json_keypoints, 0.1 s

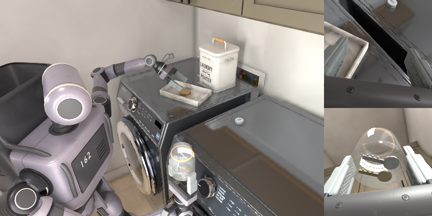R 484 -30 191, 2 -1 100, 80 -61 -2, 78. L 353 586 164, 82 -5 -58, -6 -100 0, 94. Camera 614 -565 768, -27 80 -54, 96 27 -7
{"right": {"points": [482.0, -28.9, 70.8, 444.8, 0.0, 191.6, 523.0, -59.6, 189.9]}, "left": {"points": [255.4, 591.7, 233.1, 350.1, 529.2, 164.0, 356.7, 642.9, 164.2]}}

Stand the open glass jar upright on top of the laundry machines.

{"right": {"points": [482.2, -28.9, 70.8, 449.2, -3.0, 191.6, 519.3, -56.4, 190.0]}, "left": {"points": [265.9, 549.3, 255.0, 355.2, 478.9, 186.4, 371.4, 591.5, 186.1]}}
